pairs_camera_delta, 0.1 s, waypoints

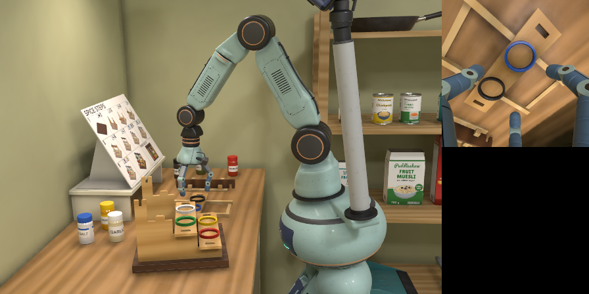R -103 140 1605, -1 97 23, -100 0 -6, 92, tips 0 -54 146, 47 27 147, -47 27 147. Base. Camera 1445, -3 -97 -23

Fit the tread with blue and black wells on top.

position x=-2 y=+12 z=+18 rotation rx=+0.4 ry=+8.1 rz=+2.2 thumb thumb_x=+0 thumb_y=+1 thumb_z=+0 index index_x=+1 index_y=+1 index_z=-1 middle middle_x=-1 middle_y=+1 middle_z=-1 | base forward=+0 left=+0 turn_left=+0.0
